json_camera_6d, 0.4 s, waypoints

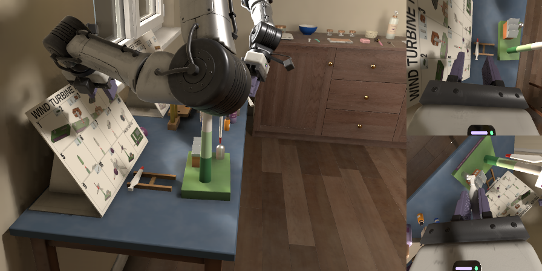R 132 -133 1108, -33 94 -11, -35 -22 -91, 19. L -236 -107 880, 13 43 90, 97 11 -19, 38. Base. Camera 581, 3 -90 -43
{"right": {"position": [0.132, -0.133, 1.108], "rotation": [0.879, 0.261, -0.398, -0.346, -0.224, -0.911], "gripper": 0.019}, "left": {"position": [-0.236, -0.107, 0.880], "rotation": [0.184, -0.897, 0.403, 0.975, 0.114, -0.192], "gripper": 0.038}, "base": [0.000, 0.000, 0.000]}

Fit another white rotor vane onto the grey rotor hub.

{"right": {"position": [0.117, -0.140, 0.985], "rotation": [0.778, 0.521, -0.350, -0.042, -0.513, -0.857], "gripper": 0.010}, "left": {"position": [-0.236, -0.107, 0.880], "rotation": [0.184, -0.897, 0.403, 0.975, 0.114, -0.192], "gripper": 0.038}, "base": [0.000, 0.000, 0.000]}
